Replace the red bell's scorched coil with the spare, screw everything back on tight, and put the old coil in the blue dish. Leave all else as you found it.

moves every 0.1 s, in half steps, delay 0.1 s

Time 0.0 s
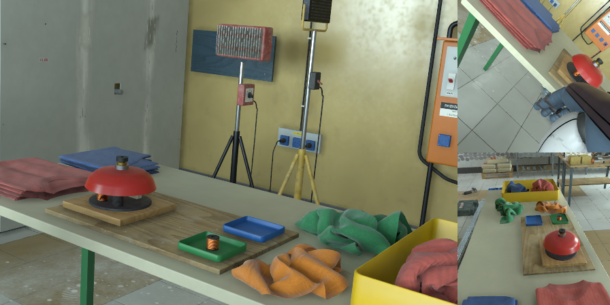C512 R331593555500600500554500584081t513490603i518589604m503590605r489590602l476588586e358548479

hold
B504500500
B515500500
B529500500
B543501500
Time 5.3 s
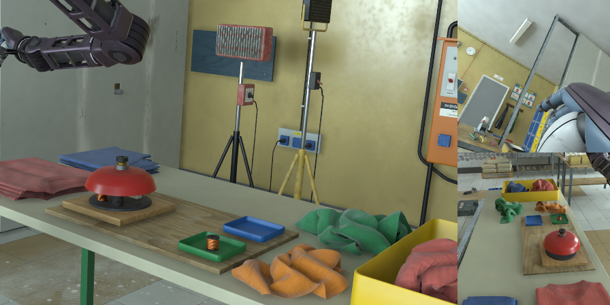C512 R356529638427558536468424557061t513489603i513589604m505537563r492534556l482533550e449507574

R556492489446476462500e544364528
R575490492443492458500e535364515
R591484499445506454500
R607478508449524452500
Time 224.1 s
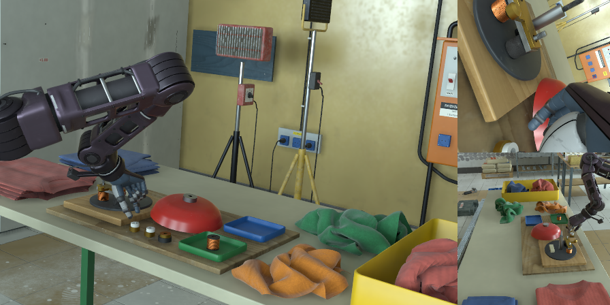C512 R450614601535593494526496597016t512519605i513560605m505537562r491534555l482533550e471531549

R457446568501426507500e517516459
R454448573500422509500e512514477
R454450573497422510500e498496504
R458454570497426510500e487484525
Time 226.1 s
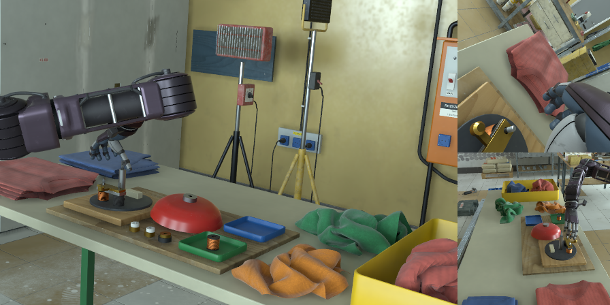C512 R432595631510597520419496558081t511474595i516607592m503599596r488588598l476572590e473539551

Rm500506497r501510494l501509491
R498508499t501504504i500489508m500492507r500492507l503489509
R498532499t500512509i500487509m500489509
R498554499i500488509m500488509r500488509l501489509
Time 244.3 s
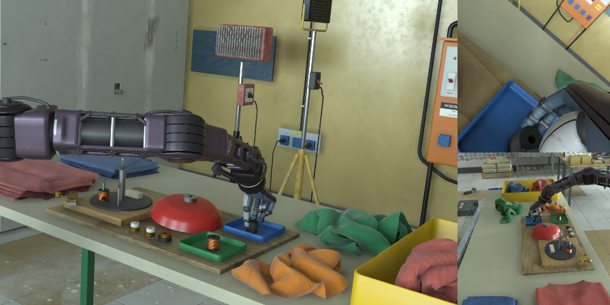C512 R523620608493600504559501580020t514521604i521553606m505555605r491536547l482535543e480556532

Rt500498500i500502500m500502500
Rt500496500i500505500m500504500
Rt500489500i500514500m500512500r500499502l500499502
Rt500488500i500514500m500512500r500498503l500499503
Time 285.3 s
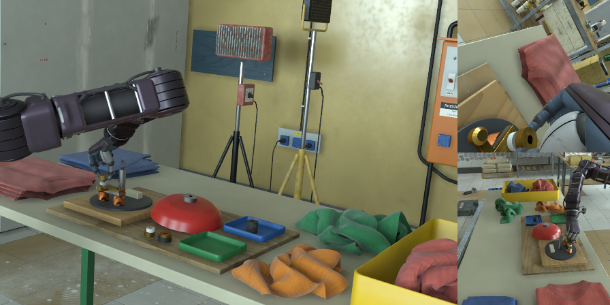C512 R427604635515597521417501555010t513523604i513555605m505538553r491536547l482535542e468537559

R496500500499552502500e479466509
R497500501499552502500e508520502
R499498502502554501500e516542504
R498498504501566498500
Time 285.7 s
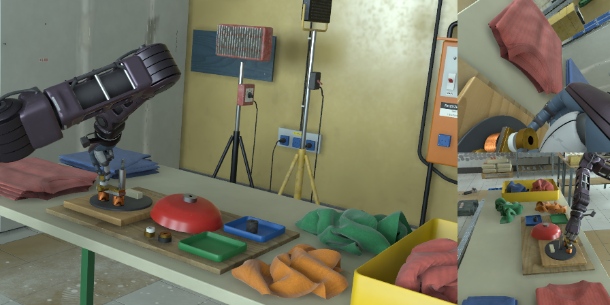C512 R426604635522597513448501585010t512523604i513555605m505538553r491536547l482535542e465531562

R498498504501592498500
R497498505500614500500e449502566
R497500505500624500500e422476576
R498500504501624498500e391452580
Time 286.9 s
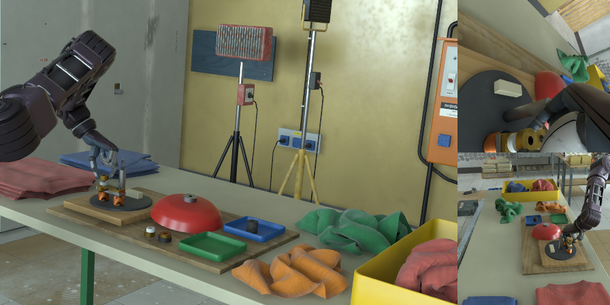C512 R427604636505597475598500520011t512523604i513554605m505538553r491536547l482535542e425525589

R496498498500492500500t501508498i501492498
R496498498500482500500t500501500i500499500
R495498497500448500500t500498500i500502500e544496481
R495498497500412500500t500496500i500504500e570494467
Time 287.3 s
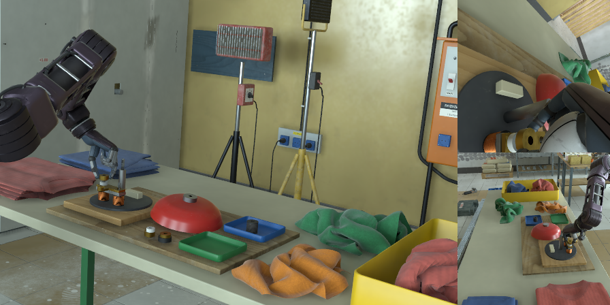C512 R427604636508597475596500529012t512522604i512556605m505538553r491536547l482535542e429524588

R495500497500394500500t499496500e580490457
R494500494500390500500e587500449
R494500494499390502500t500499500i500501500m500500501r500499501l500500501e607526440
R498500495499392502500i500501500m500499505r500499504e604532433
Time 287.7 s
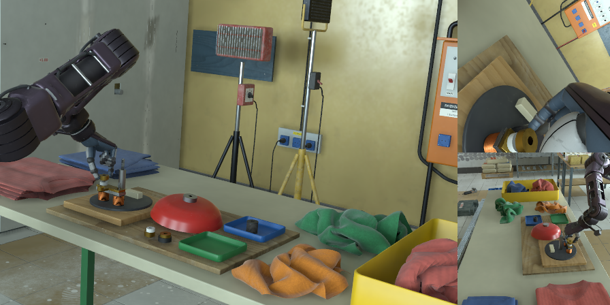C512 R426604635523596487550500587017t511518604i512559605m505538553r491536547l482535542e447525578

R500498496502392501500t501499500i500501500m500500505r500499503l500499503
R498498495502392501500i500501500m500500505r500499505l501498505e559504436
R498500495500402500500i500501500m500500505e547506446
R500500496497412501500m500499503r500499504l500500502e531502460
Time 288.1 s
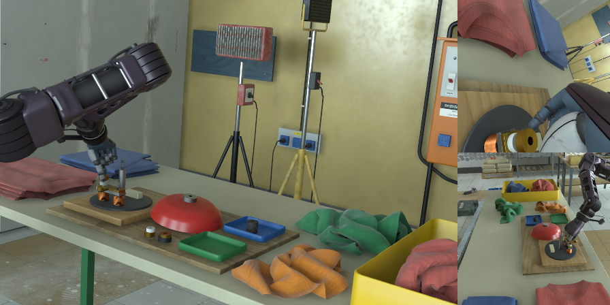C512 R426604635526597504484500599018t512518604i512560605m505537558r491535551l481534545e459527567

R502502496497422501500m500499503r500500502l500500501
R502498501502436501500m500500502r500500502l500500501
R501496503503448499500l501499502
R501498503503452499500
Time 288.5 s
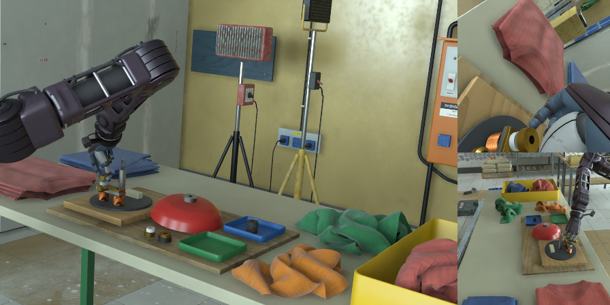C512 R426604635520597516434501575018t512518604i512561605m505536562r491534555l482533548e462526562

R501502498500452500500
R502502496498438499500
R501500498498420499500
R501500498500406500500e497576526
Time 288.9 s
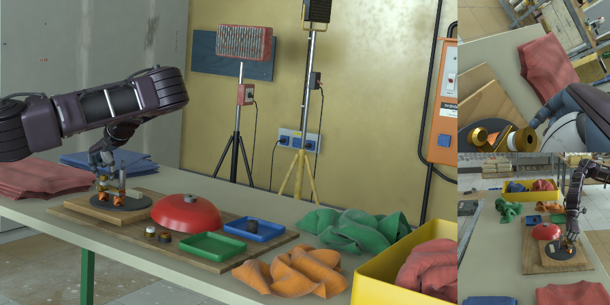C512 R427604635513597522411501546019t512518604i512561605m505536562r491534555l482533550e469541559

R501500498502394501500
R500498500502408501500
R497498501500448500500
hold
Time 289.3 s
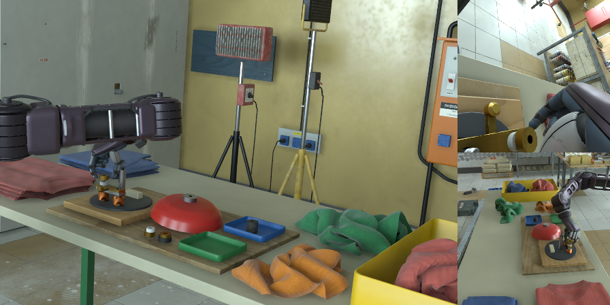C512 R427603635495597526402500481019t512518604i512561605m505536562r491534555l482533550e466554567

hold
hold
R498502499500502500500t500504500i500495500e501494498
R498502499500504500500
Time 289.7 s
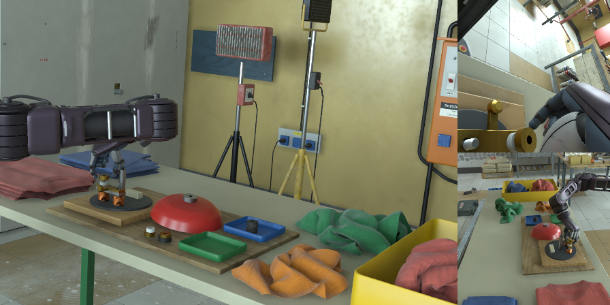C512 R427603635493597525403500474019t512518604i512561605m505536562r491534555l482533550e465554569

R498500499501508498500t500504500i500495500
R496498498501510498500t500504500i500494500
R496498498500516500500i500496500
R498500499500528500500t500499500i500498499
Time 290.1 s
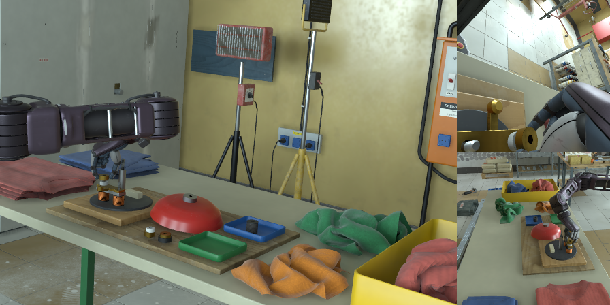C512 R427604635495597526402500480012t512522604i512556606m505537562r491534555l482533550e466553567

R497500501499562497500t501505499i501493498m500500499e523474462
R495500502501594498500t502511497i502487496m500500497r500500497l500501498
R493498501502594501500t502514496i503483495l501500498e513434464
R496498500502576501500m500500497l501500498
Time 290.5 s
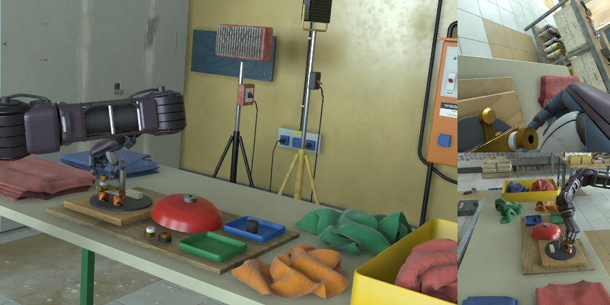C512 R427604635509597525404501528010t513523604i513555605m506537561r491534554l482533549e470545560

R495498502502566501500t501514496m500500497r500500498l501500498e474410502
R495498502502562501500r500500498l500500498
R496498500500554500500m500500497r500500498e448410520
R496498498497548501500t502514496r500500498l500500498e473460513
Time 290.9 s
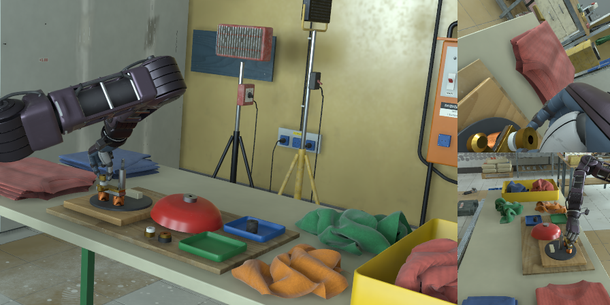C512 R427604635518596519427500568010t512523604i514555605m506537558r491534552l482533546e462526562

R496498500499548502500e506514501
R497498501502550501500m500500498r500500498l500501498e524546497
R497498501501552498500
R497498501501572498500
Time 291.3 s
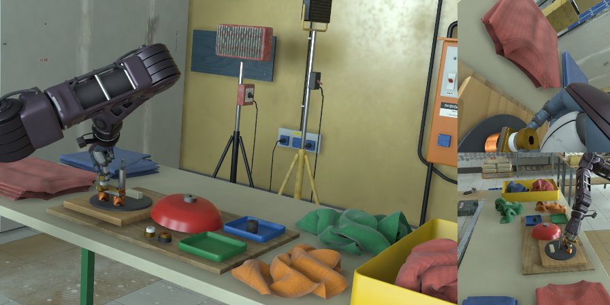C512 R426604635523597512453500588010t511523604i514555605m506537555r492534549l482533544e464531563

R498498504500600500500t503514496m500501498r500501498l500501499
R498498504500620500500e439498571
R498498504500624500500e409472580
R498498504499624497500e388456576
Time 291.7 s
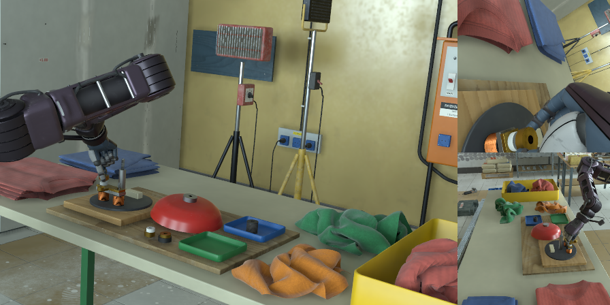C512 R427604635525597497512501599011t512523604i514555605m506538553r492534548l482535543e458532571

R499498502499624497500e372454569
R501498503501624498500t503514496r500501500e386480559
R502498501501622498500e389492549
R500498500500584500500e419496532
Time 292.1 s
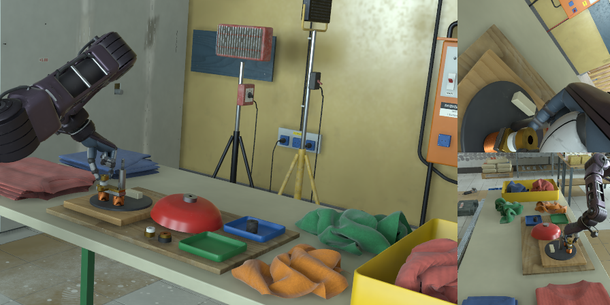C512 R427604635512597478589499546011t512523604i514554605m506538553r492535547l482535543e430525587

R496496500500538500500
hold
hold
R496498500497494501500t503513496i501488496r500501499
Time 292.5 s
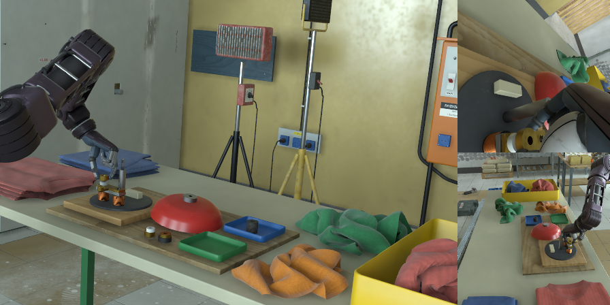C512 R427604635506597475598499520011t512522604i514554605m506538553r492535548l482535543e425524589

R494498499497482501500t501505499i500495499e514500494
R495500497497448501500t500499500i500501500r500499500e551502482
R495498497499414502500t500497500i501502500r500499501e570494467
R495498497501396503500t499494500i501504500e576488457
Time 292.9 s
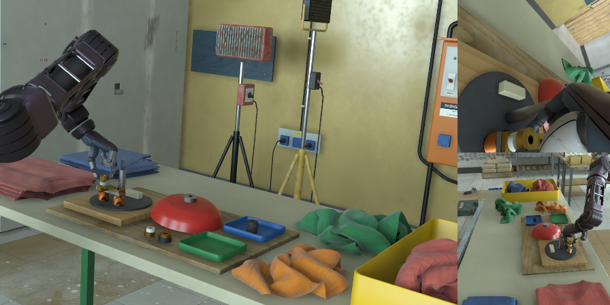C512 R427604635510596475593500537012t513522604i513556606m506538553r492536547l482535543e429524588

R494498494501390503500e587498449
R494500494500388500500e606528442
R496500495500390500500t500499500i500502500m500499504r500500502l500499502e603534435
R500500496502392501500t500501500i499501499m500498506r500499503l500499504
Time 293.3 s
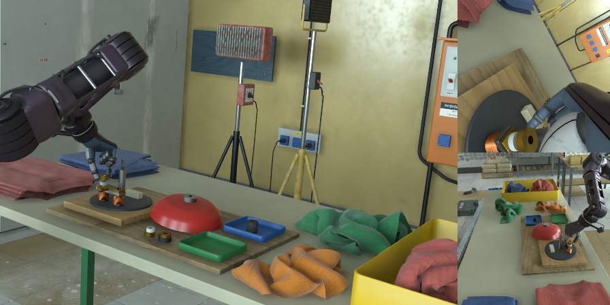C512 R426604635524596488541501591019t512517604i514559606m506538553r492535548l482535543e447525577

R500498496502394501500m500499507l501498504e562504436
R498500495499402502500i499501500m500500505r500499505l500500502e547506446
R500500496497414501500m500501504l501499502
R502502496499422502500l500499502e507486479
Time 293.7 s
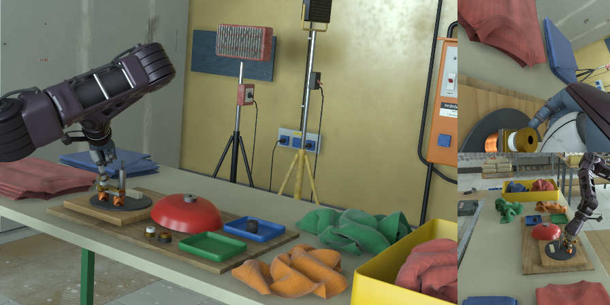C512 R426604635524597509460501592018t513518604i513561605m506536560r492534552l482533547e462528563

R502498501502436501500r500500502e505494487
R501498503503448499500
R500500500500450500500l500500501
R501500498500448500500
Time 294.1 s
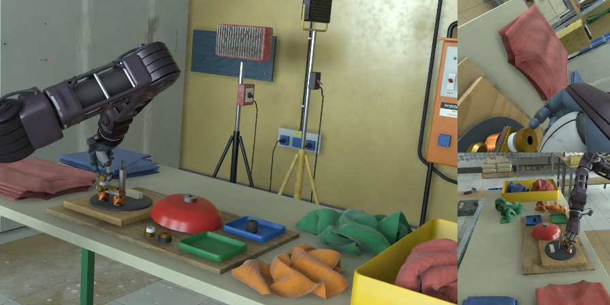C512 R426604635518597518428501569019t513518604i513561606m506537562r492534555l482532549e464528561

R501500498500434500500
R501500498500416500500l500501501
R501500498500402500500e492570532
R500500500500394500500
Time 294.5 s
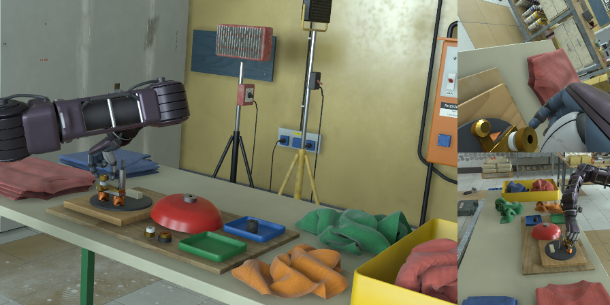C512 R427604635506597524402500521019t513518604i513561606m506537562r492534555l482532550e469550562

R498498499502416501500
R496500498501458503500
hold
hold
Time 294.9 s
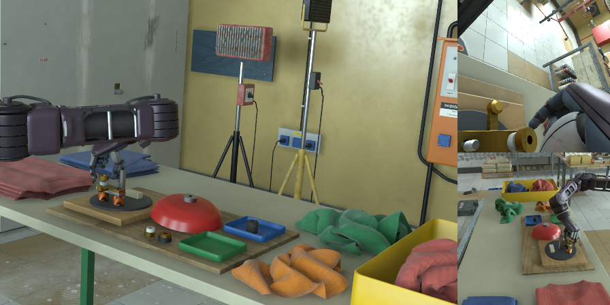C512 R427604635492597525403499475019t513518604i513561606m506537562r492534555l482533550e465555569

Ri500498500
R497500501500502496500t500504501i500494500
R497500501500504496500
R498498499499508497500t500504500i500494500
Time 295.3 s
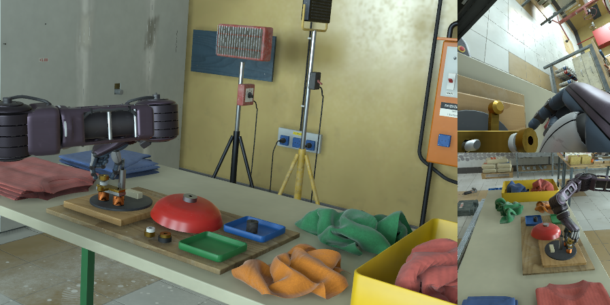C512 R427604635493597525403500475017t513518604i513560606m506537562r492534555l482533550e465554569

R498498499500510500500t500506500i500494500
R498498499500516500500t500503499i500497499
R497500501501528498500t501507498i501492497m500500499r500500499l501500499e512486482
R495500502501564498500t502513496i502487495m500500497r500500498l501500498
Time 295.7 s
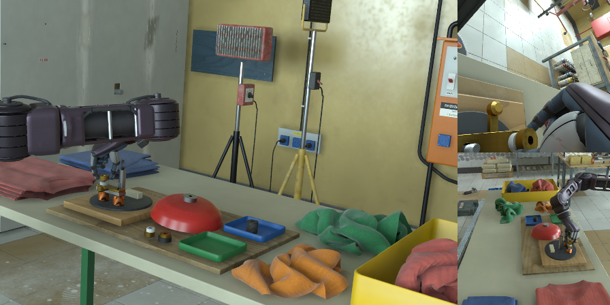C512 R427604635496597525402500482012t512522605i512556606m506537562r492534555l482533550e466554567

R495500502501594498500t502515496i503483495r500500497e525444450
R496498500502592501500m500500497l501500498
R496498500502576501500i502484495m500500497r500500498l500500498
R495498502502564501500r500500498
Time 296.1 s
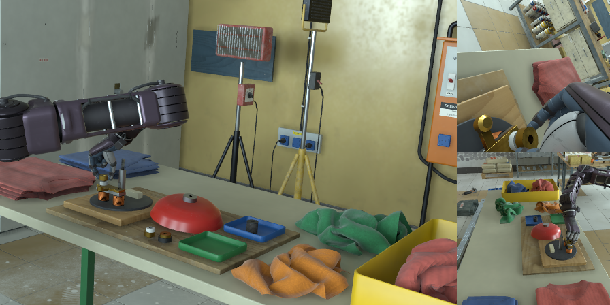C512 R427604635512597523409501542010t513523604i514555606m506537559r492534553l483533548e469541559

R495498502501560498500m500500497r500500498l500500498
R496498500500556500500e450410521
R496498500499552502500m500500498r500500498l500501498e475460512
R496498500499550502500m500500498r500500498e509518500
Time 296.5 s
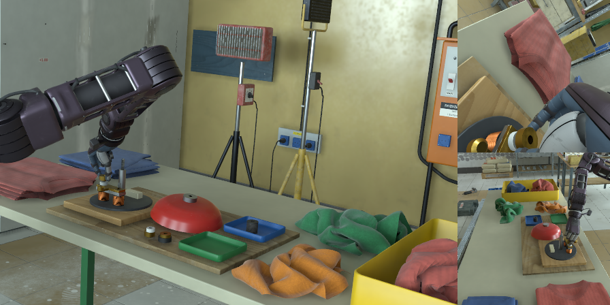C512 R426604635520596518430501571010t513523605i513555605m506537556r492533551l482533546e462527562

R497498501502550501500e521546500
R497498501503556499500m500501498r500501498l500501498
R498498504501580498500
R497498505501606498500
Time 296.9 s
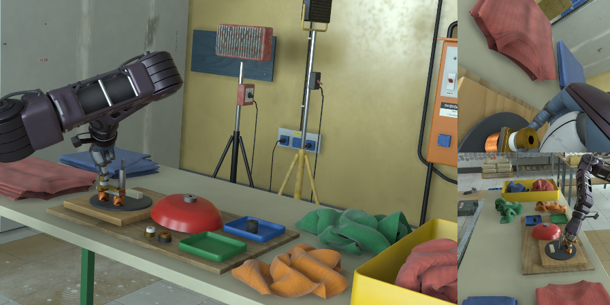C512 R426604635525597508466501594011t512523604i512555605m506538553r492534548l482534544e463533565

R497498505501618498500e433490573
R498498504500622500500r499501500e404462578
R498498504501624498500e375442576
R501498503501624498500e376460565
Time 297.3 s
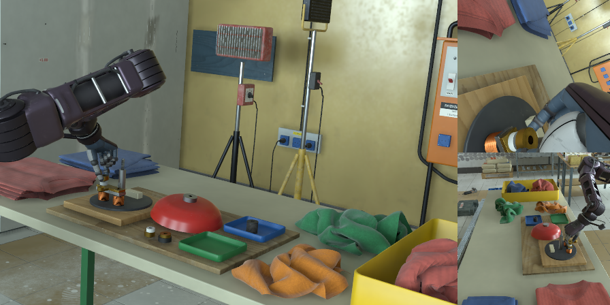C512 R427604635524597490537501593011t512523605i513555605m506538553r492534547l482535543e452530576

R502498501501624498500e388484556
R502498501501618498500r500501499e393496547
R500498500501574498500e428498527
hold
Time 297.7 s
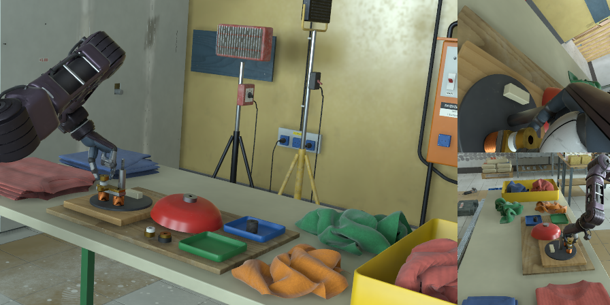C512 R427604635509596475595500532011t512523605i513555605m506538553r491535547l482535543e428525588

hold
hold
R496498500500494500500t502511497i502489497
R496498498499482502500t501504499i501496499e514498494
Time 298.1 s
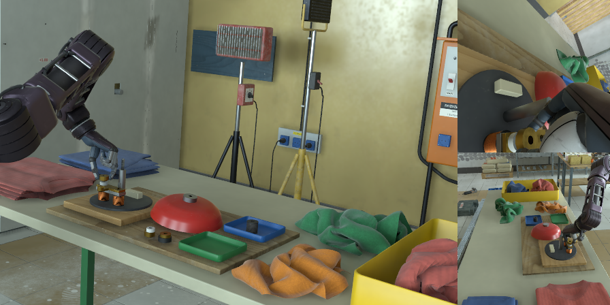C512 R427604635506597475598499520011t512523605i513555605m506538553r491536547l482535543e425525589

R495498497499448502500t500499500i500501500e552500480
R495498497500412500500t499496500i500503500e572494468
R495498497500394500500t499494500i500504500
R494498494499390502500e587498449
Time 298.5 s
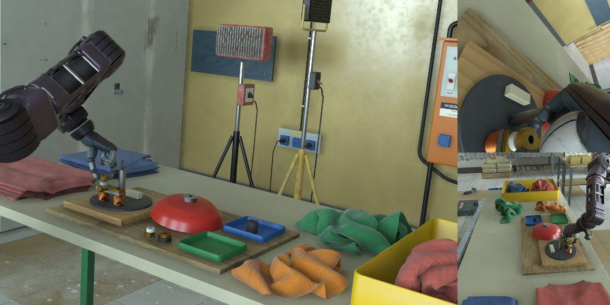C512 R427604635514596477585500552014t513522605i512557605m506538553r491536547l482535543e433524586

R494500494499390502500e609530441
R497500496502392501500t500499500m500499504r500498502l501498502e606534434
R500500496502390501500m500500505r500498505l500498504
R500500496500392500500r500499504l500499503
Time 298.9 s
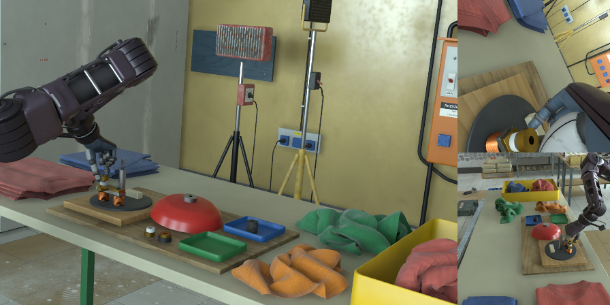C512 R426604635526596493523501597019t512517604i513560606m506538554r492535547l482534543e452527574

R500500496499400502500t500501500m499500505r500500503l500500502
R500500496499410502500r500500502l500500501e528496461
R500500496499422502500m500500502l500500501
R503498499500438500500m500500502r500500502l500500501e500488491
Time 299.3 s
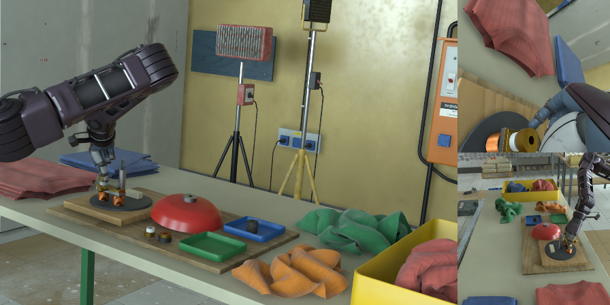C512 R426604635523597511453501588019t512517605i513560606m505537560r492534552l482533547e462527563

R503496504503450499500l501500501
R501500503502454501500r500500502l501500501
R501500498500452500500m500499501r500500502l500500501
R501500498498438499500l500500501
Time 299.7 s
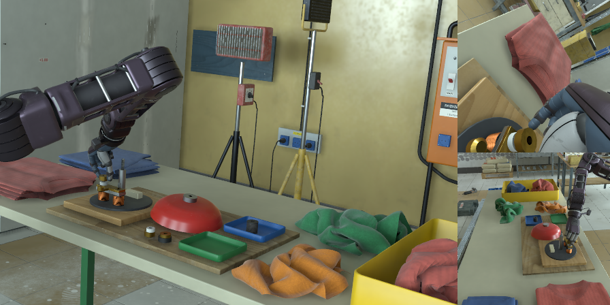C512 R426604635517597520423500563019t512518605i513561606m505537562r492534554l482533548e466531560

R501500498498420499500l500500501
R501500498500404500500l500500501e496578529
R501500498502396501500
R498498499502410501500
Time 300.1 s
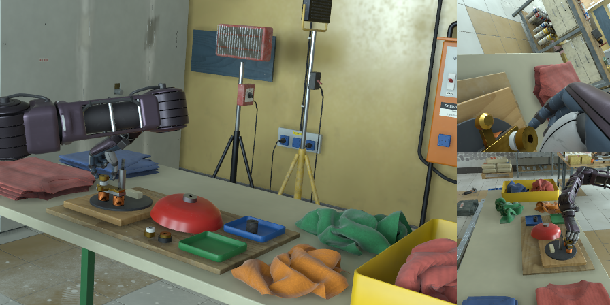C512 R427604635502597525400500506018t512518605i513561606m505536562r492534555l482533549e468552565

R498500499500450500500l501500501e477512535
R498500499501484498500
hold
hold
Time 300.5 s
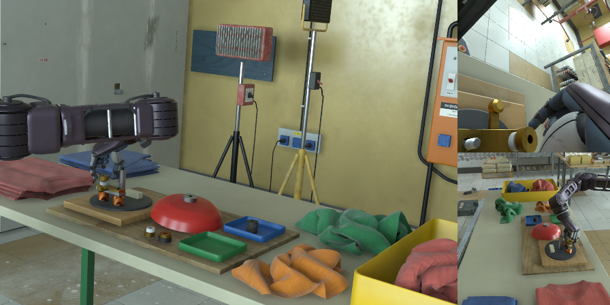C512 R427604635493597525403500474018t512518605i513561606m505536562r492534555l482533550e465554569

R497500501498502499500t500505500i500494500
R496500500498504499500
R496498500500510500500t500505500i500494500
R498498499501520498500t500505500i500493500
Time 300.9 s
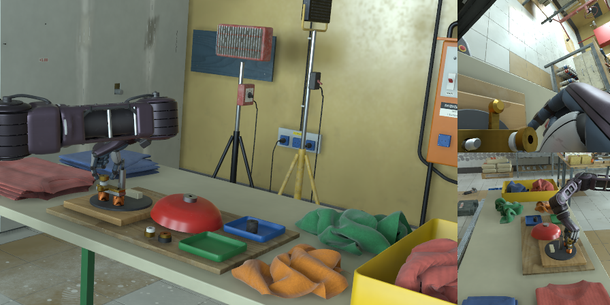C512 R427604635494597524403500476013t512521605i513557606m505536562r492534555l482533550e465554569

R496500498501558498500t501504499i501495499
R496500500501594498500t501509497i501489496m500500498r500500498l500500498e529456450
R496498500500598500500t502514495i503484494m500500497
R496498500502584501500t502514496r500500497e499422477
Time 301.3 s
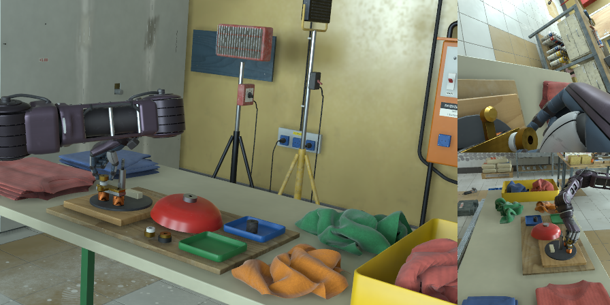C512 R427604635505597525401501513011t512522604i513556606m505536562r492534555l482533550e469549562

R495498502502574501500m500500497l501500498
R493498501502566501500m500500497r500500498
R496498500500554500500r500500498l501500498e445402522
R495498497498546499500m500500497r500500498l500500498e459440517
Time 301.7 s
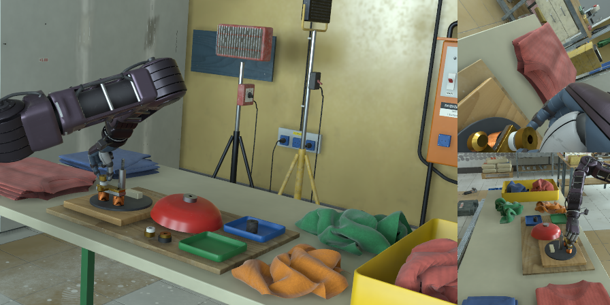C512 R426604635518597519426500567010t512523604i514555605m505536558r492534552l483533547e462526562

R495498497500544500500e495496504
R496498500502546501500t504514496m500500497r500500498l500500498e520534497
R497498501502550501500e524550502
R497498501500574500500
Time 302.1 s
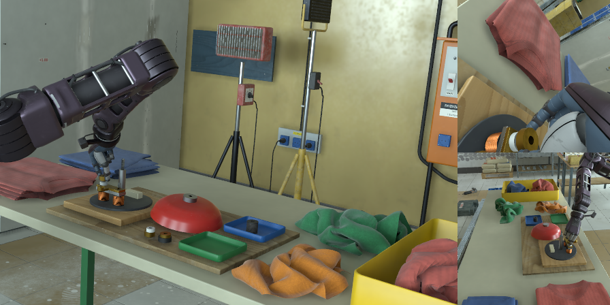C512 R426604635523597513450500586010t511523604i514555605m505536554r492534550l482533545e463529563

R496498503498602499500i501485495m500501499r500501498l500501499
R495498504500620500500e442502569
R497498505501626498500e417482578
R498498504501626498500e388458578
